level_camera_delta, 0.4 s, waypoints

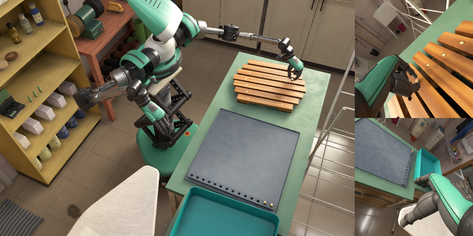R -152 1179 937, 0 100 0, 80 0 -60, 96, tips 15 -12 123, 21 106 124, 4 106 125, -12 107 122, -28 104 102. L 612 1395 1425, -2 100 -4, -80 1 60, 4, tips 15 -33 124, 16 -60 125, 6 -44 71, -10 -40 63, -21 -39 57. Base. Camera 1449, -5 77 63, 100 6 0

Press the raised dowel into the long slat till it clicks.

R500500500t500500500i500500500m500500500r500500500l500500500 L489482509510500506520t500512500i499487500m500500503r500500502l500500502 B500500500
